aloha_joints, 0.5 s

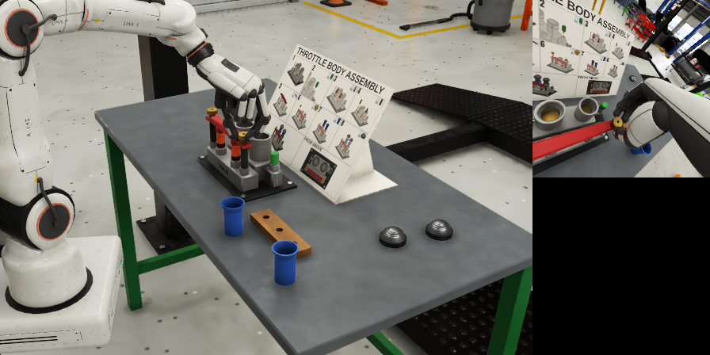R joints -49 -3 111 -62 76 64, 479 287 166, 3 -2 -100, 94 -35 4, 18, tips 17 46 176, 35 86 177, 8 85 176, -14 61 79, -31 59 72. Torso joints 360. Base. Camera 401 -1045 764, 9 87 -48, 99 -10 0
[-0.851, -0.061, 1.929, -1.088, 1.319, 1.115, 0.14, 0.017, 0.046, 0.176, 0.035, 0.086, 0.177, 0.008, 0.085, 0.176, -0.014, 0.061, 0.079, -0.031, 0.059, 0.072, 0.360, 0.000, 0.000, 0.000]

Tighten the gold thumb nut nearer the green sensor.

[-0.849, -0.061, 1.926, -1.086, 1.315, 1.105, 0.22, 0.020, 0.039, 0.176, 0.034, 0.091, 0.177, 0.008, 0.092, 0.177, -0.014, 0.060, 0.084, -0.031, 0.059, 0.076, 0.360, 0.000, 0.000, 0.000]
